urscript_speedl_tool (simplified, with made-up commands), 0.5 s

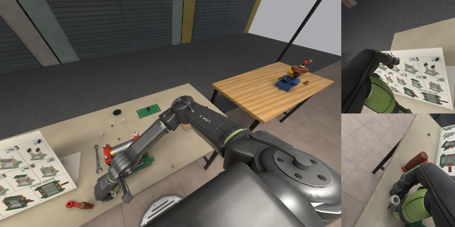R -251 605 81, -1 100 -1, -88 -1 -48, 13, tips 15 30 125, 24 58 126, 6 59 125, -10 41 65, -21 39 59. L -478 268 109, -1 100 0, 88 1 -47, 96, tips 15 10 123, 24 -103 125, 6 -104 125, -10 -40 66, -21 -40 59. Base. Head -28 47. Camera 1421, 0 73 68, 100 0 0

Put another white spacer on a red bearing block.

right: speedl(in_tool([0.000, 0.000, -0.042, 0.00, 0.00, 0.00]), a=5)
right: rq_move(255)
right: set_thumb([0.001, -0.004, 0.000])
right: set_index([0.000, 0.000, 0.000])
right: set_middle([0.000, -0.004, -0.002])
right: set_ring([0.000, 0.000, -0.008])
right: set_little([0.001, 0.001, -0.005])
left: speedl(in_tool([0.000, 0.000, 0.000, 0.00, 0.00, 0.00]), a=5)
left: rq_move(0)
left: set_thumb([0.000, 0.000, 0.000])
left: set_index([0.000, 0.000, 0.000])
left: set_middle([0.000, 0.000, 0.000])
left: set_ring([0.000, 0.000, 0.000])
left: set_little([0.000, 0.000, 0.000])
set_base([0.000, 0.000, 0.000])
set_head([0.00, 0.00])
